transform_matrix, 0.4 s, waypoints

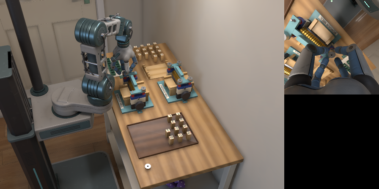R 376 112 147, 0 0 -100, 3 100 0, 33, tips 0 -26 157, 26 0 157, 0 26 157, -26 0 157. Base. Camera 52 -1112 1141, 24 70 -68, 95 -32 0
matrix: -1.000 0.029 -0.003 0.376 0.029 1.000 0.002 0.112 0.003 0.002 -1.000 0.147; gripper: 0.033; thumb: 0.000 -0.026 0.157; index: 0.026 0.000 0.157; middle: 0.000 0.026 0.157; ring: -0.026 0.000 0.157
base: 0.000 0.000 0.000

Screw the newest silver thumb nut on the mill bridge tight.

matrix: -0.621 -0.783 0.003 0.375 -0.783 0.621 0.002 0.112 -0.003 -0.001 -1.000 0.147; thumb: 0.000 -0.025 0.157; middle: 0.000 0.026 0.158; ring: -0.025 0.000 0.157
